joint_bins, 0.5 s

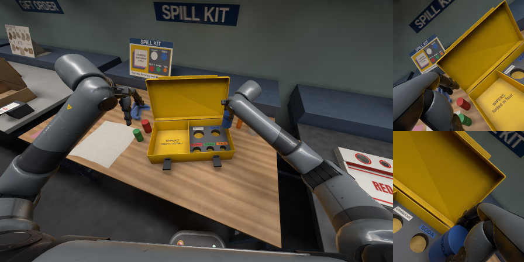R joints 42 37 -37 95 31 -76 41, 675 -142 205, 0 -1 -100, 99 11 0, 48, tips 16 12 124, 26 76 125, 6 76 124, -13 42 57. L joints 21 57 -5 133 49 -97 43, 519 269 335, 0 0 -100, -100 0 0, 96, tips 17 13 122, 29 -106 123, 6 -107 125, -13 -40 67. Torso joints 716. Base. Head 3 48. Camera 129 4 669, 67 3 -74, 5 -100 0

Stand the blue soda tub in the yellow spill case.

134 102 106 89 110 153 136 88 129 128 128 128 128 128 128 128 128 128 129 127 128 128 128 128 128 128 128 255 128 128 128 128 128 128 128 128 128 128 128 128 128 128 128 128 128 128
